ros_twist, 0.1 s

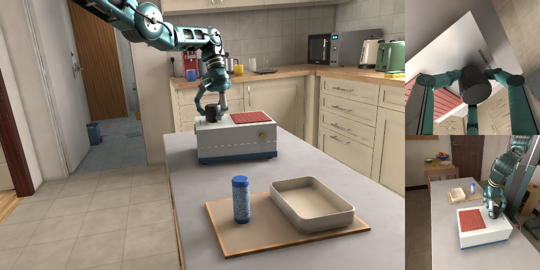R 626 55 956, 7 28 -96, 24 93 29, 49, tips 0 -33 151, 28 16 152, -29 17 152. Base. Camera -52 -644 1178, 63 72 -29, 73 -68 -8

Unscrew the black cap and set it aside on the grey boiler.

twist: {linear: {x: 0.003, y: 0.004, z: 0.001}, angular: {x: 0.01, y: -0.02, z: 2.10}}
gripper: {position: 0.035}
thumb: {thumb_x: 0.000, thumb_y: 0.000, thumb_z: 0.000}
index: {index_x: 0.000, index_y: 0.000, index_z: 0.000}
middle: {middle_x: 0.000, middle_y: 0.000, middle_z: 0.000}
cmd_vel: {linear: {x: 0.000, y: 0.000}, angular: {z: 0.00}}
